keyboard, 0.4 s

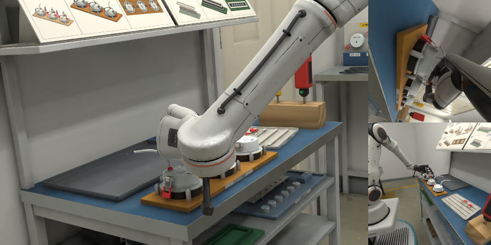R 22 286 1052, 48 25 84, -86 -7 51, 4, tips 24 48 155, 25 82 157, 9 64 89, -14 61 79, -31 60 72. Base. Camera 372, -2 22 98, 100 9 0

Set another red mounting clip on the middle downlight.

> f3 x4
